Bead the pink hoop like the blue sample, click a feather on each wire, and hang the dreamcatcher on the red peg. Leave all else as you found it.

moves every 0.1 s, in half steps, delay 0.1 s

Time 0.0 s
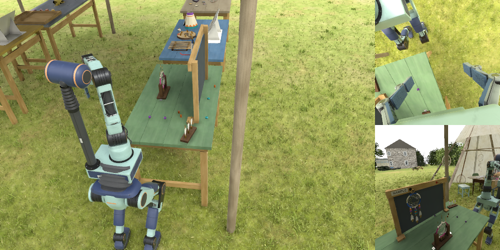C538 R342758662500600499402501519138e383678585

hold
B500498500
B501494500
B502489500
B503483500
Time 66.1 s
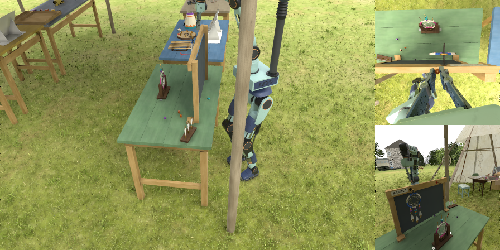C538 R506699807490599500487499599014e568635740

R397540481502488502500
R405542484502488504500
R409550487502488504500
R418566492499486506500
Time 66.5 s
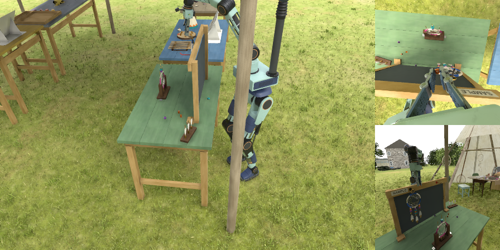C538 R485709803490599500478498598014e553643740

R428578497497482508500
R435586503497482510500
R437592504495482510500
R439592502495482510500
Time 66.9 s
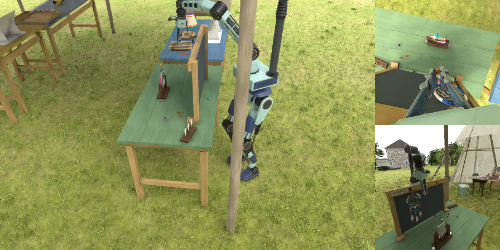C538 R470728803485599495465500594014e542652744

R439590502497482510500
R439590502497482510500
R441590502497482510500
R449576505497484510500
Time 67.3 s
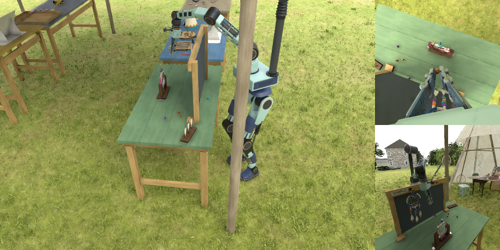C538 R457748803481598489452501588014e532662751

R460560502497486508500
R476534502
R490514501
R498500500500500502500
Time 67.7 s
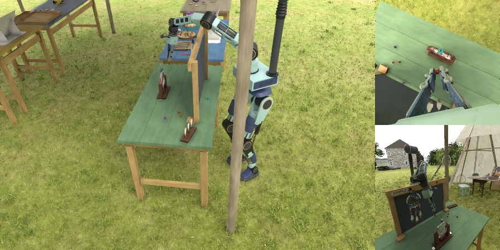C538 R451756803479597486447500585014e528668755

hold
hold
hold
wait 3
R478502496
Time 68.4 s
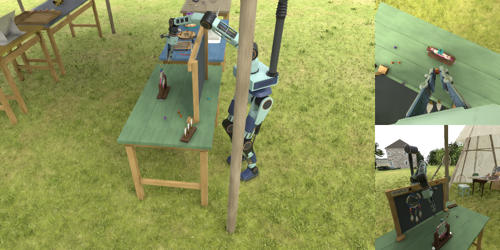C538 R451756803478597486447500585014e529668755

R457504492
R445508490
R441508490
R447508491
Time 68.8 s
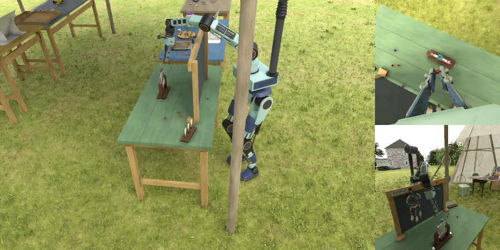C538 R442757801479597486447501585014e524677758

R457510492
R474512495
R488514499
R496520500500500502500
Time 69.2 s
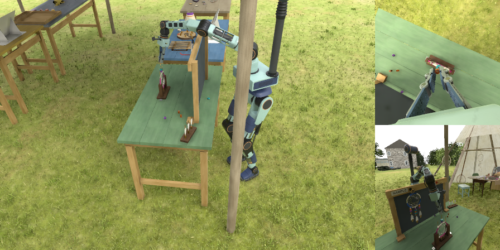C538 R434760800479597486447500585014e521684760

R500528500
R502538500
R500544500
R500538500
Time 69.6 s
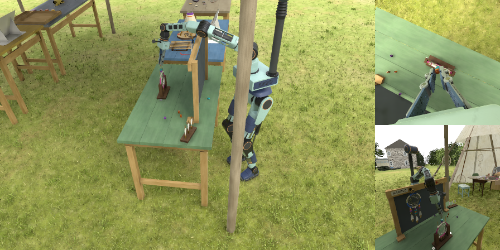C538 R434767800478597486447500585014e520686760

R500526500
R500512498
R500504500
R500500500
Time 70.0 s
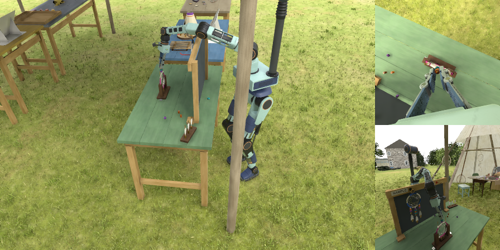C538 R434772800478597486447500585014e520687760

hold
R500498500500500500510
R500500500500500500505
R500500500
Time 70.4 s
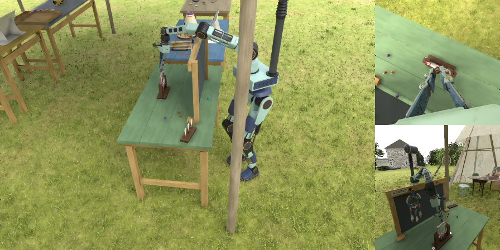C538 R434771800478597486447500585020e520687760

hold
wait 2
R500476500
R500454500
R500440500
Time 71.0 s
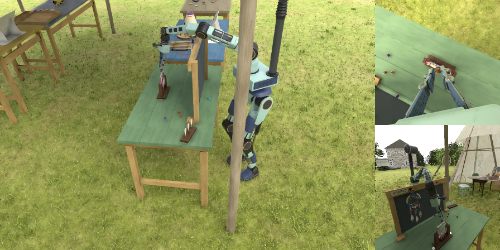C538 R434768800478597486447500585019e520685760

R500446500
R500456500
R502472500
R500486502
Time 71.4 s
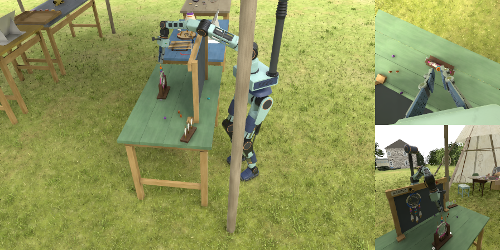C538 R434758799478597486447500585019e522682760

hold
hold
hold
hold
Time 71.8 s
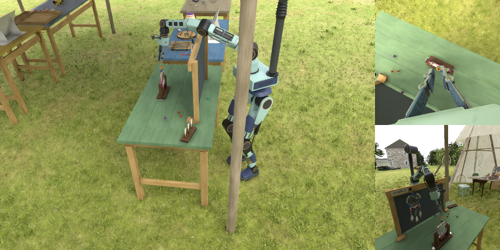C538 R434757800478597486447500585019e522682760

B500503500
B501509500
B502516500
B502522500
B502526500
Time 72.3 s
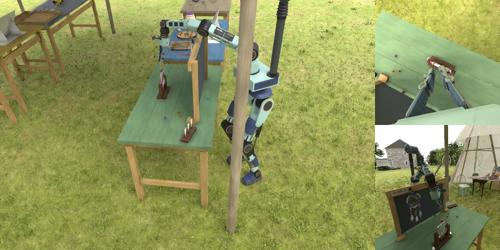C538 R435757795478597486447500585019e524682755

B502530500
B503533500
B503535500
B503535500
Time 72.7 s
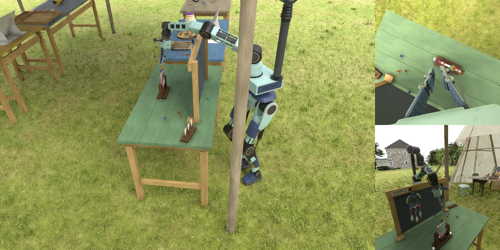C538 R440757782478597486447500585019e528682741

B503534500
B503531500
B502527500
B501523500
